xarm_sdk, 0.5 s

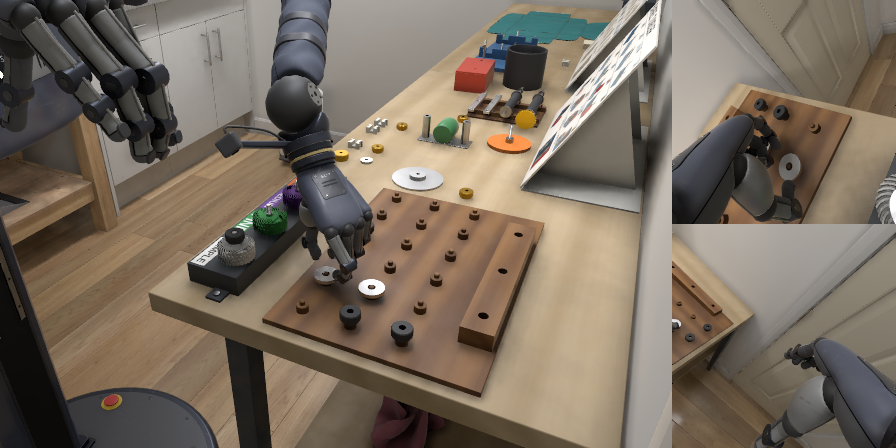R 440 -278 331, 0 0 -100, 100 0 0, 96, tips 15 -12 123, 21 106 124, 4 106 125, -13 107 122, -28 104 102. L 520 9 27, 0 0 -100, -73 68 0, 26, tips 16 -18 107, 16 -75 107, 7 -44 74, -10 -40 66, -22 -40 59. Base. Camera 703 -587 472, -24 83 -51, 96 27 -1
right.set_servo_cartesian([439.6, -277.8, 331.3, -180.0, 0.0, 90.0])
right.set_gripper_position(850)
right.move_thumb(14.9, -12.0, 123.1)
right.move_index(21.1, 105.6, 124.2)
right.move_middle(3.9, 106.3, 125.3)
right.move_ring(-12.5, 106.7, 121.6)
right.move_little(-28.2, 104.4, 102.2)
left.set_servo_cartesian([520.3, 8.7, 27.4, 180.0, 0.1, -132.7])
left.set_gripper_position(233)
left.move_thumb(15.8, -18.2, 106.6)
left.move_index(16.3, -75.0, 107.3)
left.move_middle(6.6, -44.0, 74.3)
left.move_ring(-9.8, -40.0, 65.6)
left.move_little(-21.7, -39.6, 59.3)
base.move(0.0, 0.0, 0.0)

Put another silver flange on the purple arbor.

right.set_servo_cartesian([439.7, -277.6, 331.3, -180.0, 0.0, 90.0])
left.set_servo_cartesian([520.7, 8.6, 12.7, 180.0, 0.1, -132.7])
left.set_gripper_position(142)
left.move_thumb(16.5, -23.6, 106.6)
left.move_index(17.1, -64.8, 107.6)
left.move_middle(6.6, -44.0, 73.7)
left.move_ring(-9.8, -40.0, 65.1)
left.move_little(-21.5, -39.6, 59.3)
